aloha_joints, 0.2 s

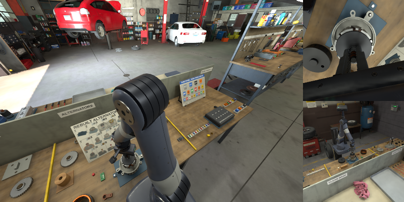R joints -21 24 122 1 34 60, 323 102 162, -1 0 -100, 64 77 0, 14. Torso joints 584. Base. Camera 16 111 821, 67 -39 -63, -50 -87 0
[-0.364, 0.424, 2.134, 0.011, 0.589, 1.047, 0.13, 0.584, 0.000, 0.000, 0.000]

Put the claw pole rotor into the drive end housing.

[-0.364, 0.429, 2.133, 0.011, 0.586, 1.046, 0.00, 0.584, 0.000, 0.000, 0.000]
